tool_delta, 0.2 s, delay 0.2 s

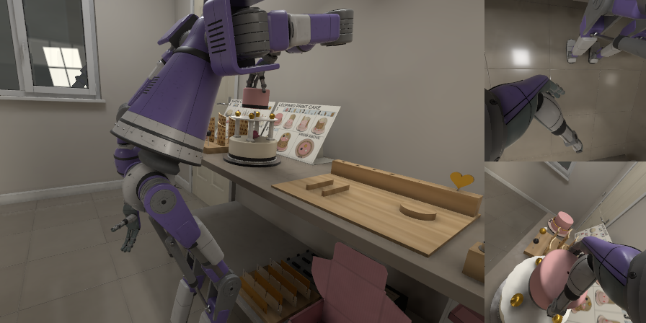R 58 -33 1178, 0 100 0, -49 0 87, 96, tips 16 -16 121, 21 110 121, 5 110 124, -12 105 122. L -428 545 883, -22 40 -89, -25 -91 -35, 96, tips 15 12 123, 21 -106 124, 4 -106 125, -13 -107 122. Base. Camera 1079, 1 24 97, 100 -6 0

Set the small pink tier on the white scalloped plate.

R500500521503498500500t498508502i500491504m501492502r500496501 L500500500500500500500 B500500500
